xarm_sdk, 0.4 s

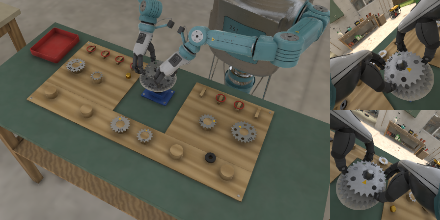R 558 -207 132, -2 22 -98, 100 2 -1, 56, tips 15 11 124, 24 82 126, 6 82 125. L 568 -110 131, -6 -22 -97, -98 19 1, 57, tips 14 -10 124, 23 -82 125, 6 -81 125. Base. Camera 1214 363 960, -50 -36 -79, -61 80 2
right.set_servo_cartesian([558.4, -207.5, 132.2, -179.3, -12.6, 90.9])
right.set_gripper_position(494)
right.move_thumb(15.0, 11.4, 123.8)
right.move_index(23.6, 82.4, 125.7)
right.move_middle(6.0, 81.9, 125.1)
left.set_servo_cartesian([567.8, -109.8, 131.5, 179.2, -13.2, -101.0])
left.set_gripper_position(502)
left.move_thumb(14.2, -9.7, 124.2)
left.move_index(23.5, -81.6, 125.4)
left.move_middle(6.2, -81.2, 125.2)
base.move(0.0, 0.0, 0.0)

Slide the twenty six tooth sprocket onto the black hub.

right.set_servo_cartesian([559.3, -208.1, 126.3, -179.6, -13.0, 91.0])
right.set_gripper_position(489)
right.move_thumb(17.0, 12.4, 124.8)
right.move_index(23.6, 82.2, 125.7)
right.move_middle(5.9, 82.1, 125.1)
left.set_servo_cartesian([568.0, -111.1, 126.6, 179.4, -12.7, -101.1])
left.set_gripper_position(496)
left.move_thumb(15.1, -10.0, 124.3)
left.move_index(23.6, -80.7, 125.3)
left.move_middle(6.2, -81.3, 125.2)
base.move(0.0, -0.1, 0.0)
